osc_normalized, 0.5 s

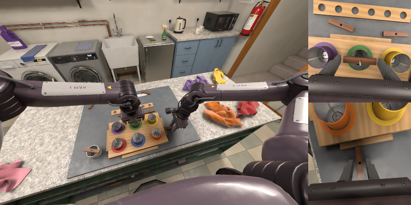R 414 -219 28, 3 26 -97, 100 -10 0, 29. L 489 1 78, 26 0 -97, 0 -100 0, 90. Base. Camera 133 -23 599, 65 -18 -73, -26 -96 0

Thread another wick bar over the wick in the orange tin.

[0.002, -0.004, 0.068, 0.000, 0.000, 0.000, 0.99, 0.004, 0.001, 0.081, 0.000, 0.000, 0.000, -0.69, 0.000, 0.000, 0.000]
